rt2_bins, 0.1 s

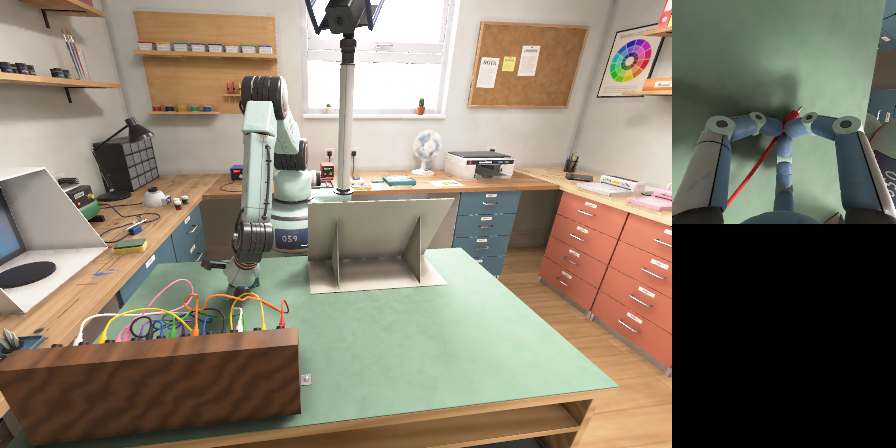R 370 -173 834, -43 -34 -83, -86 43 27, 5, tips 0 -11 132, 9 5 131, -9 6 132. Base. Camera 1140 12 1339, -92 13 -38, 13 99 1

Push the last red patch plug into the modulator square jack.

0 130 129 138 120 117 109 255 128 128 128 128 128 128 129 128 128 128 128 128
